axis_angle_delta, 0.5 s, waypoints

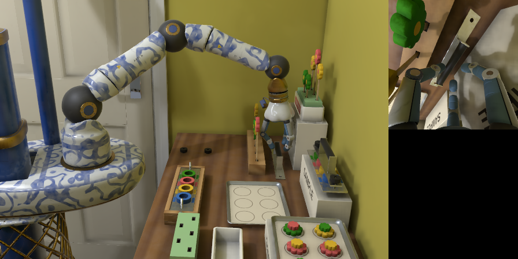R 663 -29 67, 12 -3 -99, 95 -30 12, 37, tips 0 -27 147, 22 13 147, -23 13 147. Base. Camera 155 -1160 608, 18 91 -38, 98 -20 0

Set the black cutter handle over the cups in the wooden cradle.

position: 0.0 0.0 -2.0; thumb: 0.0 0.0 0.0; index: 0.1 0.0 0.0; middle: 0.0 0.0 0.0
base: 0.0 0.0 0.0
